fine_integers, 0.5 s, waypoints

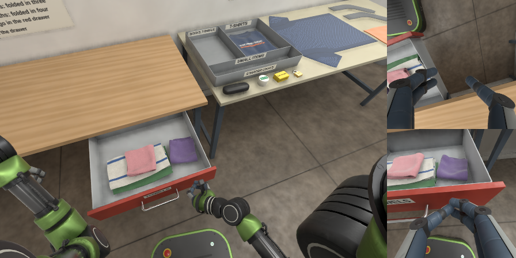R 348 -64 773, 72 14 -68, 19 -98 0, 0, tips 0 -4 144, 12 4 146, -12 4 146. L 422 503 940, 8 2 -100, 24 97 3, 53, tips 0 36 145, 12 -34 146, -12 -34 147. Base. Head -10 55. Camera 102 -12 1552, 56 -10 -82, -17 -99 0
34768,-6439,77251,-28010,-2672,-12169,0,0,-383,14412,1152,444,14600,-1151,442,14612,42183,50259,93962,3757,30373,385,5298,0,3571,14540,1152,-3431,14640,-1151,-3442,14665,0,0,0,-1731,9593

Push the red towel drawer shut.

36484,-6119,71136,-28009,-2658,-12167,0,0,-312,14364,1151,354,14528,-1151,350,14529,42180,50256,93962,3758,30375,385,5348,0,3649,14549,1152,-3510,14677,-1152,-3475,14647,3,-1,1,-1725,9614
